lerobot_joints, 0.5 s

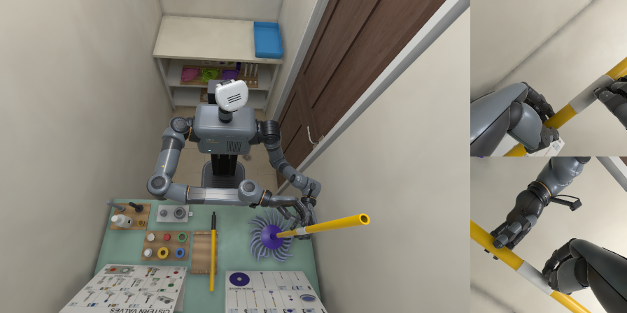R joints 90 29 -73 101 -6 -23 9, 520 284 1324, 87 49 5, -49 87 4, 0, tips 18 58 117, 25 63 123, 6 50 122, -13 56 121. L joints -1 19 24 140 53 -55 76, 533 304 1218, 57 -82 0, -82 -57 -1, 16, tips 17 -30 123, 25 -62 125, 6 -62 125, -14 -61 121. Torso joints 683. Base. Camera 616 6 2051, -44 5 -90, -1 100 6
{"right_j1.pos": 90.4, "right_j2.pos": 29.1, "right_j3.pos": -72.6, "right_j4.pos": 100.6, "right_j5.pos": -6.1, "right_j6.pos": -23.0, "right_j7.pos": 9.0, "right_grip.pos": 0, "right_thumb_x.pos": 17.7, "right_thumb_y.pos": 58.5, "right_thumb_z.pos": 116.8, "right_index_x.pos": 25.0, "right_index_y.pos": 62.5, "right_index_z.pos": 123.3, "right_middle_x.pos": 5.6, "right_middle_y.pos": 50.4, "right_middle_z.pos": 121.9, "right_ring_x.pos": -13.4, "right_ring_y.pos": 56.0, "right_ring_z.pos": 121.2, "left_j1.pos": -0.7, "left_j2.pos": 19.4, "left_j3.pos": 24.1, "left_j4.pos": 139.8, "left_j5.pos": 52.9, "left_j6.pos": -54.8, "left_j7.pos": 76.3, "left_grip.pos": 17, "left_thumb_x.pos": 16.8, "left_thumb_y.pos": -29.6, "left_thumb_z.pos": 123.2, "left_index_x.pos": 24.8, "left_index_y.pos": -62.0, "left_index_z.pos": 125.1, "left_middle_x.pos": 5.6, "left_middle_y.pos": -61.9, "left_middle_z.pos": 124.6, "left_ring_x.pos": -13.8, "left_ring_y.pos": -61.1, "left_ring_z.pos": 120.9, "t1.pos": 683.4, "forward.pos": 0.0, "left.pos": 0.0, "turn_left.pos": 0.0}

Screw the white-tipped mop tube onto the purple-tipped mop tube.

{"right_j1.pos": 88.0, "right_j2.pos": 30.5, "right_j3.pos": -70.7, "right_j4.pos": 98.6, "right_j5.pos": -6.7, "right_j6.pos": -12.1, "right_j7.pos": 8.0, "right_grip.pos": 40, "right_thumb_x.pos": 15.9, "right_thumb_y.pos": 18.5, "right_thumb_z.pos": 122.6, "right_index_x.pos": 26.4, "right_index_y.pos": 73.9, "right_index_z.pos": 125.1, "right_middle_x.pos": 5.6, "right_middle_y.pos": 74.2, "right_middle_z.pos": 124.7, "right_ring_x.pos": -15.0, "right_ring_y.pos": 72.6, "right_ring_z.pos": 121.2, "left_j1.pos": -0.8, "left_j2.pos": 19.2, "left_j3.pos": 23.8, "left_j4.pos": 140.1, "left_j5.pos": 52.5, "left_j6.pos": -54.7, "left_j7.pos": 76.4, "left_grip.pos": 28, "left_thumb_x.pos": 16.8, "left_thumb_y.pos": -22.5, "left_thumb_z.pos": 123.1, "left_index_x.pos": 25.6, "left_index_y.pos": -69.6, "left_index_z.pos": 125.0, "left_middle_x.pos": 5.6, "left_middle_y.pos": -69.2, "left_middle_z.pos": 124.4, "left_ring_x.pos": -14.5, "left_ring_y.pos": -68.9, "left_ring_z.pos": 120.9, "t1.pos": 683.6, "forward.pos": 0.0, "left.pos": 0.0, "turn_left.pos": 0.0}
